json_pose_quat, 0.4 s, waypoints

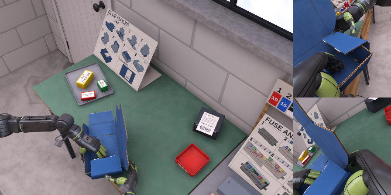R 488 -79 913, -7 94 -32, 99 4 -11, 91, tips 16 -6 123, 21 96 127, 4 104 125, -12 104 122, -28 103 103. L 441 41 866, -18 -29 -94, -59 80 -13, 65, tips 16 -5 124, 21 -85 126, 5 -84 125, -12 -87 121, -27 -83 109. Base. Camera 236 -541 2012, 43 47 -77, 74 -67 0
{"right": {"position": [0.488, -0.079, 0.913], "rotation": [0.450, -0.586, -0.563, -0.370], "gripper": 0.091, "thumb": [0.016, -0.006, 0.123], "index": [0.021, 0.096, 0.127], "middle": [0.004, 0.104, 0.125], "ring": [-0.012, 0.104, 0.122], "little": [-0.028, 0.103, 0.103]}, "left": {"position": [0.441, 0.041, 0.866], "rotation": [0.132, 0.300, -0.938, 0.110], "gripper": 0.065, "thumb": [0.016, -0.005, 0.124], "index": [0.021, -0.085, 0.126], "middle": [0.005, -0.084, 0.125], "ring": [-0.012, -0.087, 0.121], "little": [-0.027, -0.083, 0.109]}, "base": [0.000, 0.000, 0.000]}

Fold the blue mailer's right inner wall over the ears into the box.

{"right": {"position": [0.489, -0.086, 0.913], "rotation": [0.451, -0.586, -0.563, -0.370], "gripper": 0.090, "index": [0.021, 0.095, 0.127], "ring": [-0.012, 0.103, 0.121]}, "left": {"position": [0.437, 0.043, 0.857], "rotation": [0.147, 0.301, -0.937, 0.095], "gripper": 0.064, "thumb": [0.015, -0.006, 0.124], "middle": [0.004, -0.083, 0.125], "ring": [-0.013, -0.080, 0.121], "little": [-0.027, -0.082, 0.110]}}
